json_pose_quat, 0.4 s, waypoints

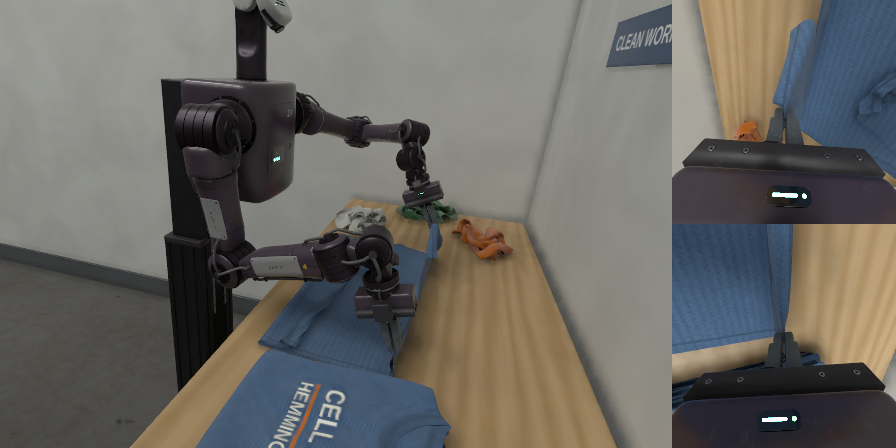R 488 -257 873, 28 0 -96, 96 0 28, 4. L 522 253 952, 43 0 -90, -90 0 -43, 4. Base. Camera 529 -938 1372, -23 90 -36, 96 27 7
{"right": {"position": [0.488, -0.257, 0.873], "rotation": [0.099, 0.700, 0.700, 0.102], "gripper": 0.004}, "left": {"position": [0.522, 0.253, 0.952], "rotation": [0.158, -0.689, 0.690, -0.158], "gripper": 0.004}, "base": [0.000, 0.000, 0.000]}

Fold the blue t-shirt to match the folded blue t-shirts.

{"right": {"position": [0.470, -0.256, 0.871], "rotation": [0.134, 0.694, 0.694, 0.136], "gripper": 0.001}, "left": {"position": [0.471, 0.254, 0.950], "rotation": [0.159, -0.688, 0.689, -0.160], "gripper": 0.002}}
